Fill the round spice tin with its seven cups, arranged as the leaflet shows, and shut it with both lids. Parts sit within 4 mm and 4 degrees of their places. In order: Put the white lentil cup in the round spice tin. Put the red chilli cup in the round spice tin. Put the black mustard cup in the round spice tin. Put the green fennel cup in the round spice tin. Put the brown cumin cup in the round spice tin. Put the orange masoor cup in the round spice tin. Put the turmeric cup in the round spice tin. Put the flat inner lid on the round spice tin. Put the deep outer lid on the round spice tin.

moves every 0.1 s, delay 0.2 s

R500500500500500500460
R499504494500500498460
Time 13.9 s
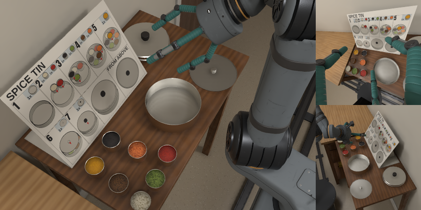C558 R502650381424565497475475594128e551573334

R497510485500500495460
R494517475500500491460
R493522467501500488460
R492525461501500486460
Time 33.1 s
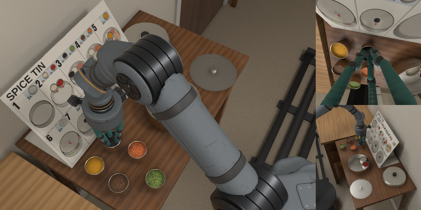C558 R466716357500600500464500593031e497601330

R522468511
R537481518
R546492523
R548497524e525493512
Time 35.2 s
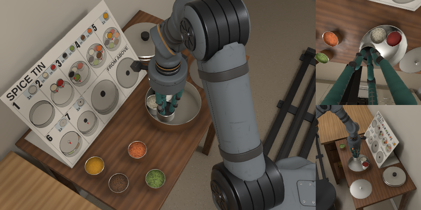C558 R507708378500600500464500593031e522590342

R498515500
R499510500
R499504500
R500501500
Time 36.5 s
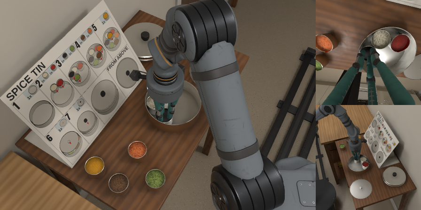C558 R505717378500600500464500593017e519596346

hold
R500494499
R500484498
R499478490
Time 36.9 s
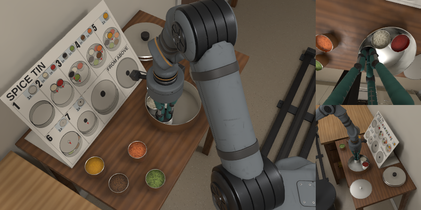C558 R506717378500600500464500593014e519596346

R497479475
R494485461
R493493453
R493499450
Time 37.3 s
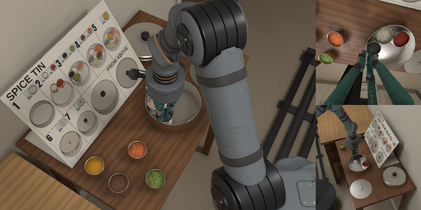C558 R505708370500600500464500593014e520589339

R493500450
R493500451
R493501450
R494502454
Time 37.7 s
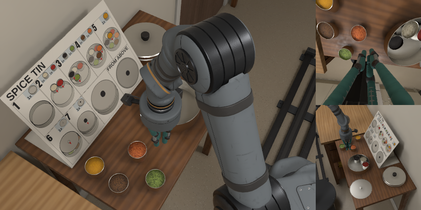C558 R502707348500600501464499593014e519584324

R495504461
R496506471
R498508482
R499507491
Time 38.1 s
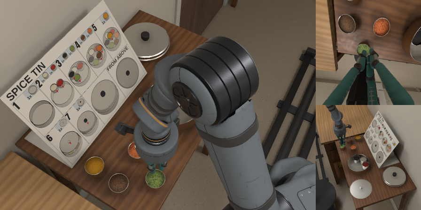C558 R500709330500600501464499593014e517583311

hold
hold
R500500500
hold
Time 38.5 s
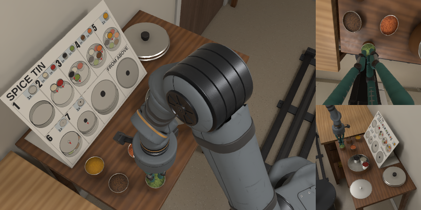C558 R499711326500600500463500593014e516584309

hold
R500506500
R501513500
R500515501
R500514500
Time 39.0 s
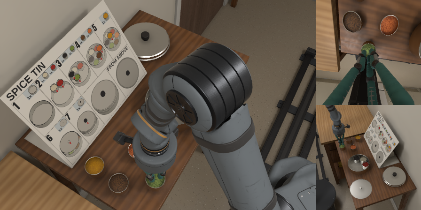C558 R499712326500600500463500593014e515584309

R500510500
R500505500500500501521
R500502500
hold
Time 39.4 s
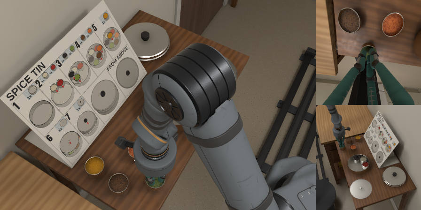C558 R499718326500600500463500593014e512588313

hold
hold
hold
R500499500
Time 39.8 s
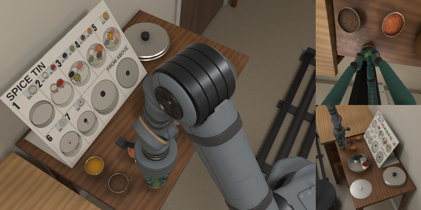C558 R499718326499600500464500593030e512589313

R500490500
R500478500
R501466502
R504461508
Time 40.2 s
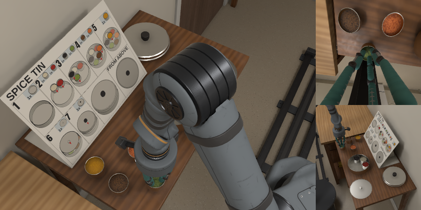C558 R499716326499600500463500593032e513587312

R510468522
R516481537
R519492547
R521498550
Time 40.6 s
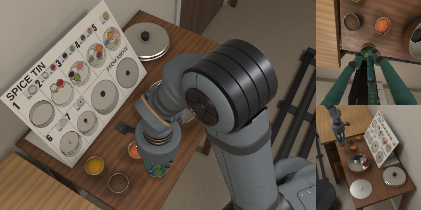C558 R501702330499600500463499593032e522578307

R521500549
R521500548
R521500548
R520501548
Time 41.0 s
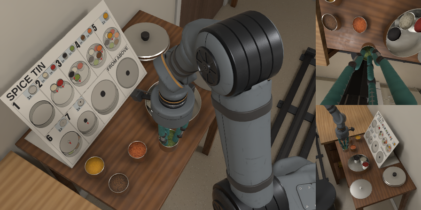C558 R510699351499600499463500593032e526579320

R518503542
R515505534
R510507522e504509515
R506508512
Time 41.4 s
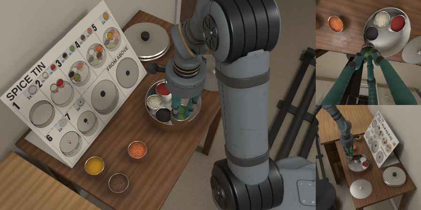C558 R518700372500600499463501593032e529582336

R502505504
hold
hold
hold
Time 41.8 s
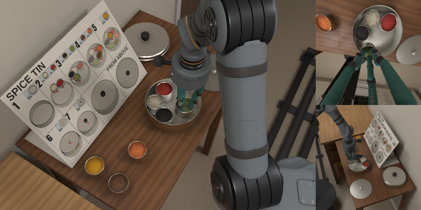C558 R521703378500600499463501593032e531586341

hold
R500507500
R500514500
R499518499
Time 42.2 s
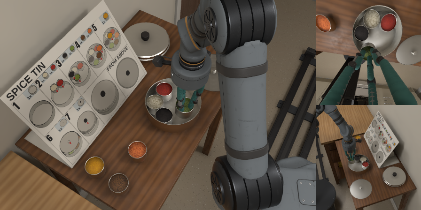C558 R521703378500600500464500593032e531585341

R498518498
R498518497
R499518497501501500500
R499514498
